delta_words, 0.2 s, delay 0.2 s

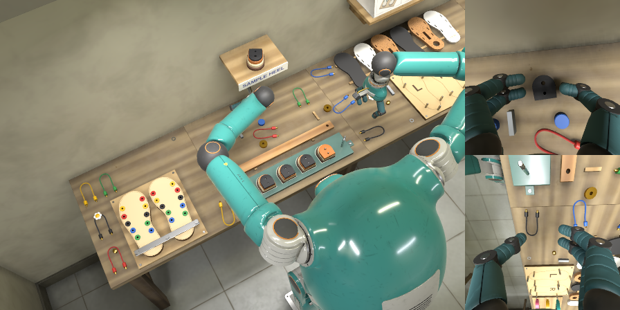R 389 1331 872, 1 100 1, -49 0 87, 51, tips 0 -35 145, 12 33 147, -12 33 147. L -30 1442 958, -26 88 41, 93 11 36, 48, tips 0 33 130, 12 -32 130, -12 -32 130. Base. Camera 1475, -5 88 47, 100 6 0

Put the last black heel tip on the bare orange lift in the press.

R right 0 open 1t500500500i500501500m500500500 L down 14 ccw 2 open 1t500500500i500500500m500500500 B500500500
